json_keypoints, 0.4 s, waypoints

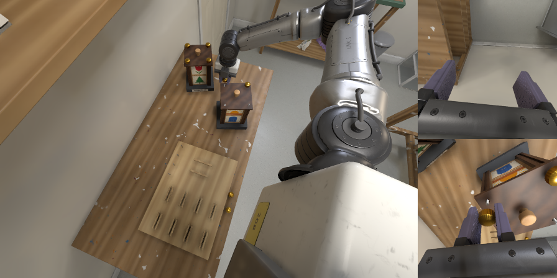R 368 -559 250, 1 0 -100, -98 -18 -1, 25. L 279 518 287, 0 0 -100, 0 100 0, 94. Base. Head -62 68. Camera 186 -50 854, 17 -33 -93, -89 -46 0
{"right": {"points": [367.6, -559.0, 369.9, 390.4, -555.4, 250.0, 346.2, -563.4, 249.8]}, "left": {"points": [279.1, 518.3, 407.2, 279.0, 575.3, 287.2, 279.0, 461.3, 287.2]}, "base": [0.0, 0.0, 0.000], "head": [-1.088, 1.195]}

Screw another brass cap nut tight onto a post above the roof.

{"right": {"points": [367.7, -559.2, 353.4, 378.2, -557.8, 233.4, 358.5, -561.3, 233.3]}, "left": {"points": [279.0, 518.4, 407.3, 279.0, 575.4, 287.3, 279.0, 461.4, 287.3]}, "base": [-0.1, -0.1, 0.000]}
